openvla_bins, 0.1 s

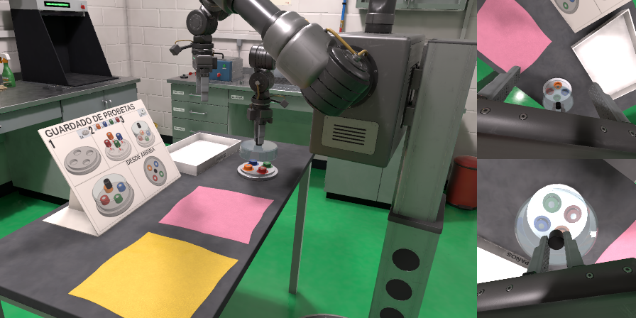R 74 -70 1311, -3 93 36, 32 35 -88, 23. L -115 -206 1145, -4 93 36, -23 -36 90, 110. Base. Camera 532, 3 -93 -36

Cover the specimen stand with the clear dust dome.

128 137 131 128 128 128 27 128 128 128 128 128 128 255 128 128 128
